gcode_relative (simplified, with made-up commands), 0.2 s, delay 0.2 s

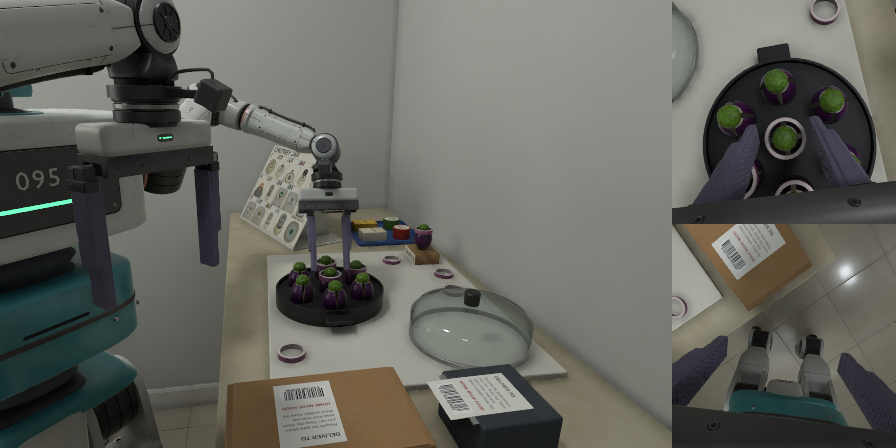R 302 41 257, 0 0 -100, 0 -100 0, 128. L 236 507 99, 26 -32 -91, -78 -63 -1, 59. Base. Camera 707 -259 455, -49 82 -28, 85 52 2

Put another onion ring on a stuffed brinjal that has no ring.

T2 G91 G1 X-7.5 Y9.0 Z6.1 A6.9 B-0.9 C-15.5 S40.0
